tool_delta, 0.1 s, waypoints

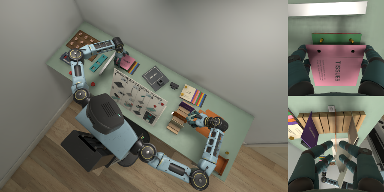R 286 1079 181, -49 82 29, -55 -4 -83, 12, tips 19 -14 131, 19 14 131, -19 14 131, -19 -15 131. L -210 1211 703, -2 100 0, 55 1 84, 112, tips 19 68 130, 19 -68 129, -19 -68 129, -19 68 129. Base. Camera 2009, -2 95 30, 100 2 0

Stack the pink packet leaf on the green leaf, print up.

R499500500500500500501t500500500i500500500r500499500 L500500504500500500494t500496502i500506502m500507503r500494503 B500500500
